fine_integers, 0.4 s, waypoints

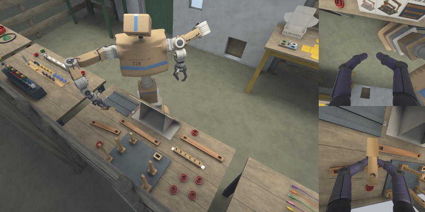R 356 -366 1036, 1 37 -93, 53 78 32, 15, tips 0 -14 145, 0 17 146. L 308 260 1203, 2 4 -100, -53 -85 -5, 20, tips 0 19 146, 0 -18 147. Base. Camera 1316 -15 2200, -61 6 -79, 15 99 -4
35633,-36600,103631,-8313,-28763,-5555,1476,0,-1439,14478,0,1697,14585,30788,26043,120336,-29769,8479,-160,2043,0,1873,14576,0,-1830,14680,0,0,0

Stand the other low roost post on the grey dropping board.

45917,-36567,107437,-9199,-31912,-5333,14,0,1561,12778,0,-2823,11461,30773,26056,120344,-29784,8482,-164,2093,0,1895,14583,0,-1864,14690,-13,-2,-3
